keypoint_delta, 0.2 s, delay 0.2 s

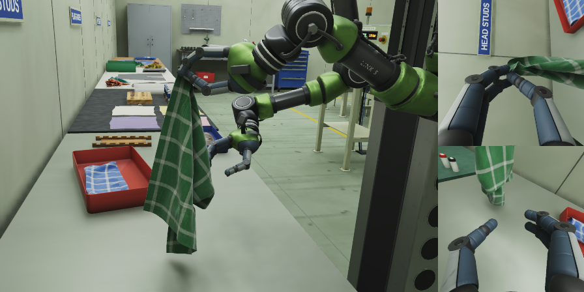R 14 335 946, -59 41 -70, -81 -23 54, 46, tips 0 -32 146, 12 31 147, -12 31 147. L -55 76 734, -92 14 37, 13 99 -4, 0, tips 0 1 145, 12 -9 147, -12 -2 146. Base. Camera 1316, 1 29 96, 100 -4 0

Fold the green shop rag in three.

R469499505526506492512506486t500500500i500500500m500500500 L486503485524505543523496545t500479487i500520490m500514492 B500500500
